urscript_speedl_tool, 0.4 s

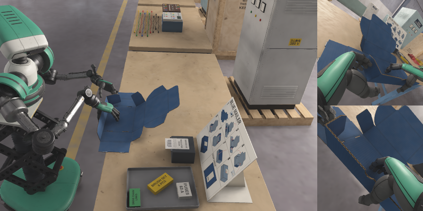R -254 996 1309, 3 100 1, 96 -3 29, 80, tips 15 -1 124, 22 94 125, 4 94 125, -13 95 122, -28 96 107. L -280 954 1486, 9 29 -95, -100 -1 -10, 61, tips 15 -9 124, 21 -84 126, 4 -85 125, -13 -86 122, -27 -88 109. Base. Camera 1012, 2 56 83, 100 -4 0

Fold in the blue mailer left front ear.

speedl(in_tool([0.000, 0.000, 0.000, 0.00, 0.00, 0.00]), a=5) # right
rq_move(43) # right
set_thumb([0.003, -0.004, -0.002]) # right
set_index([0.000, 0.000, 0.000]) # right
set_middle([0.000, 0.003, 0.001]) # right
set_ring([0.000, 0.000, 0.000]) # right
set_little([0.000, 0.000, 0.000]) # right
speedl(in_tool([0.038, 0.039, 0.118, -0.22, -0.02, 0.00]), a=5) # left
rq_move(88) # left
set_thumb([0.000, 0.000, 0.000]) # left
set_index([0.000, -0.005, -0.003]) # left
set_middle([0.000, 0.000, 0.000]) # left
set_ring([0.000, 0.000, 0.000]) # left
set_little([0.000, 0.000, 0.000]) # left
set_base([0.000, 0.000, 0.000])
